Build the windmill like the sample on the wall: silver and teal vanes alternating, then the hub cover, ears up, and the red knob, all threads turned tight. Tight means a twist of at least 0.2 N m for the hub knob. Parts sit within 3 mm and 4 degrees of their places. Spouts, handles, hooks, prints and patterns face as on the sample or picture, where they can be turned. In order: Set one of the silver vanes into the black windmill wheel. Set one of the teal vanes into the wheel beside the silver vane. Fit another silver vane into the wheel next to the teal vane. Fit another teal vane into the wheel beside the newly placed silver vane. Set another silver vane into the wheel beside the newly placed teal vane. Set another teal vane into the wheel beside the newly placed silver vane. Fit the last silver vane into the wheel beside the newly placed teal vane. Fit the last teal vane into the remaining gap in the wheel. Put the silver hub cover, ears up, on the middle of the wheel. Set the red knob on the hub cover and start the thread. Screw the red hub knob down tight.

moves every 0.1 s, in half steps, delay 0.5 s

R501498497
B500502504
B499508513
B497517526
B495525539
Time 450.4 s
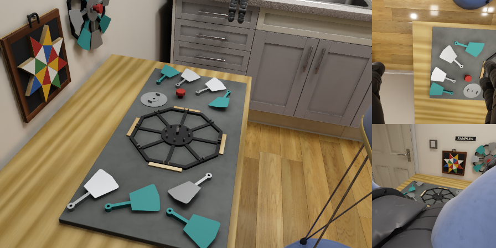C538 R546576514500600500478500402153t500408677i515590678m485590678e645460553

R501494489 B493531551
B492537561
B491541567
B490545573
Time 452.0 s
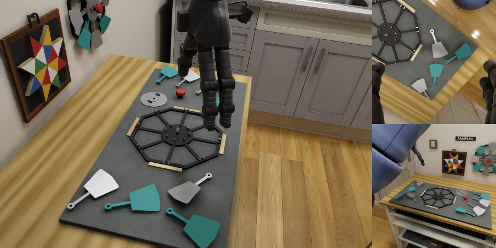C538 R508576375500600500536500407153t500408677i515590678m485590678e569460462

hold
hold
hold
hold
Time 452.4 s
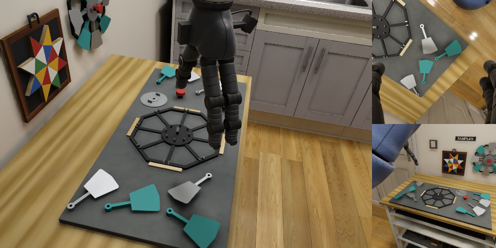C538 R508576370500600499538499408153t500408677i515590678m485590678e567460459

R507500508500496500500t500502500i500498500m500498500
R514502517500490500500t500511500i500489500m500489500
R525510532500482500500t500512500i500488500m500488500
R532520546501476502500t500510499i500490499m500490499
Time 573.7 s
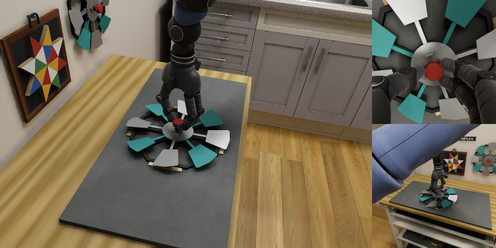C538 R500630428500600500570500428022t500475676i515519678m485519677e573490490

R504498499500594500500
R506498498500596500500e497526511
R506498500502596499500
R506498498502596499500
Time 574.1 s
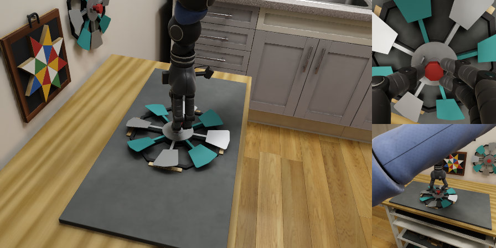C538 R500630429500600500505500400022t500475676i515519678m485519677e574497494

R506498498501594502500
R506498498501594502500
R506498498500596500500
R506498498502594499500
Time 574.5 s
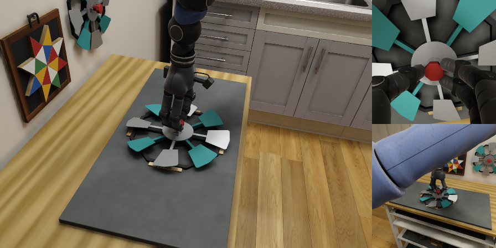C538 R500630429500600500438500421022t500475676i515519678m485519677e574501496

R505498496502578499500i500490496e495502497
R506498498500556500500e494472483
R506498498500532500500e497468484
hold
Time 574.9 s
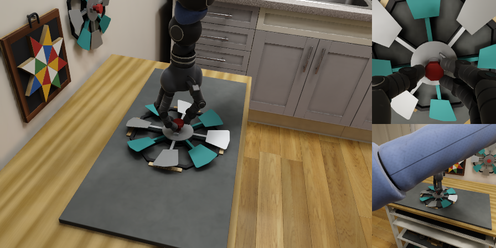C538 R500630429500600500402500480022t500475676i515519678m485519677e574508499

hold
hold
Rt500505498i500494498m500496499
Rt500501500i500499500m500499500
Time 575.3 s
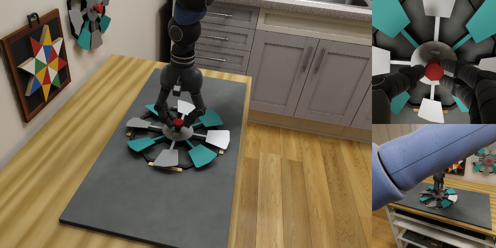C538 R500631428500600500403500525022t500475676i515519678m485519677e573503497

R504496499500496500500t500499500i500501500m500501500
R504498499500490500500t500497500i500502500m500503500
R504498499500478500500t500496500i500503500m500504500
R504498499500460500500t500496500i500503500m500504500
R504496499500436500500t500499500i500503500
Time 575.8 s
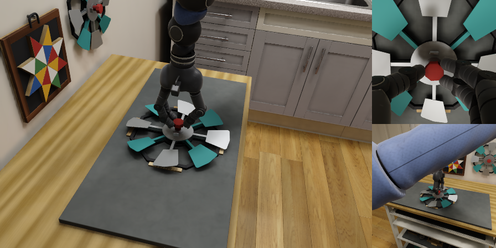C538 R500631428500600500403500525023t500475676i515520678m485520678e574503497

R504496499499416498500t500501500
R501496497499406498500i500503500m500502500
R502496499500404500500i500503500m500503500
R503496501500406500500t500499500e498476486
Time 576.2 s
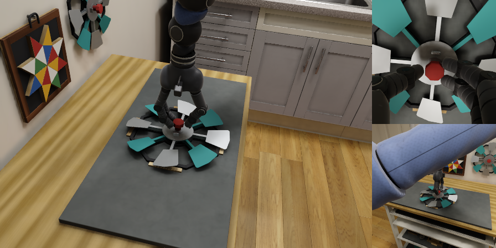C538 R500631429500600500400500509031t500471676i515523678m485524678e574502496

R502498499500406500500
R502496499500406500500i500501500
R502498499500402500500
R500496500500400500500e496476482
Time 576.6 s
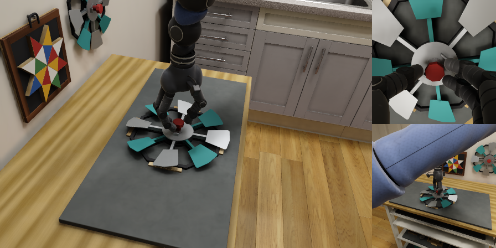C538 R500631428500600500416500445033t500472676i515526678m485526678e573498494

R502496499499402498500
R502496499499402498500
R502496499500402500500
R502496499500402500500e496476480
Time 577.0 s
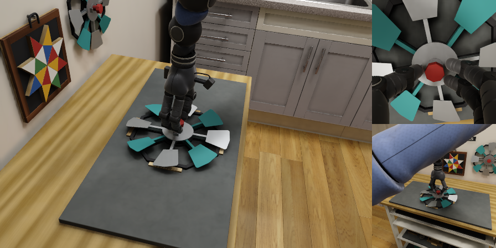C538 R500631429500600500473500404035t500470676i515528678m485528678e573492491

R502496499500402500500
R501496497500400500500
R501496497500400500500e493476479
R502496499499400498500
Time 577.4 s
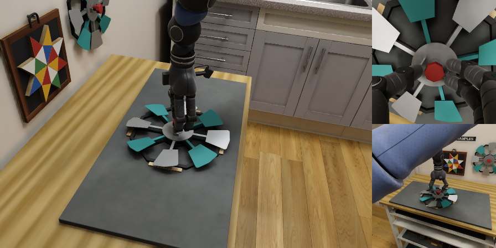C538 R500631429500600500545500411035t500470676i515528678m485528678e572486486

R502496499499402498500
R501496497498402501500
R501496497498400501500e494476475
R502496499500400500500
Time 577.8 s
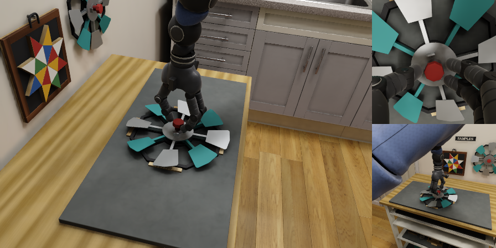C538 R500631428500600500594500465035t500470676i515528678m485528678e572479481

R501496497500400500500
R504496499500402500500
R504496499500402500500
R504496499499400498500e488480468
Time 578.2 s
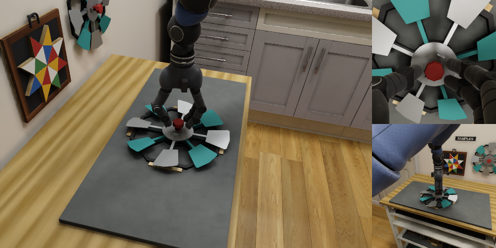C538 R500631428500600500593500538035t500470676i515528678m485528678e571473475

R501496497499400498500
R502496499500400500500
R504496499500400500500
R504496499500406500500
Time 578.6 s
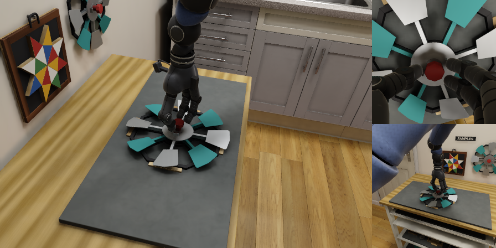C538 R500631428500600500543500590035t500470676i515528678m485528678e569468469

R504496499500424500500e496510508
R504498499499446498500e500520525
R503498501499474498500
R502496499500492500500
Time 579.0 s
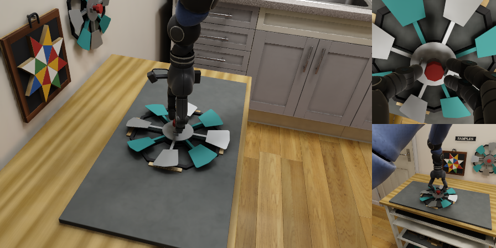C538 R500631428500600500469500595035t500470676i515528678m485528678e567462461

hold
hold
Rt500504500i500495500m500496500
hold
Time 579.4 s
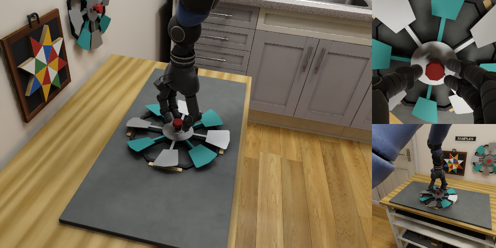C538 R500631428501600500433500575035t500470676i515528678m485528678e568463462

R502498499500502500500t500504500i500495500m500496500
Rt500504500i500495500m500496500
R502496499500504500500t500499500i500495500m500496500
R502496499501508502500t500499500i500495500m500496500
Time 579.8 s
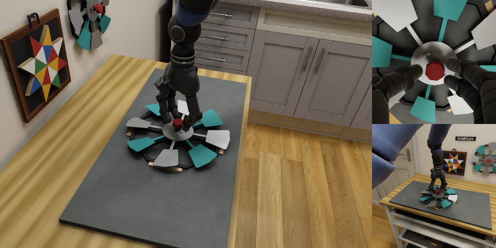C538 R500630428501600500433500574034t500471676i515527678m485527678e568463462

R502498499501520502500i500501500m500495500
R502498499500536500500i500501500m500499500
R501498497500564500500t500505499i500496499m500498499
R501498497501588502500t500507498i500493498m500496498
